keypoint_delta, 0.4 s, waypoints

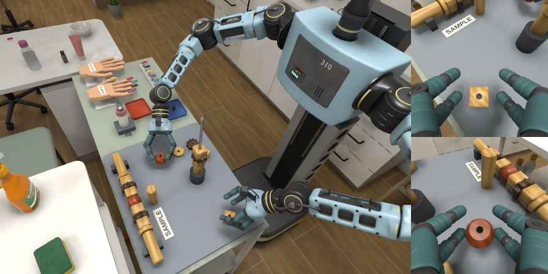R -107 747 508, 5 57 -82, -100 -1 -7, 34, tips 19 -25 131, 19 25 131, -19 28 132, -19 -28 132. L 125 736 314, -67 73 14, 21 0 98, 51, tips 19 34 131, 19 -33 131, -19 -34 131, -19 33 131. Base. Camera 825, 5 78 63, 100 -7 0

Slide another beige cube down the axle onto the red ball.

R538399514509498501500498498t500500500i500500499m500492498r500507498 L500500500502500505500500496t500500500i500500500m500500499r500500500 B500500500
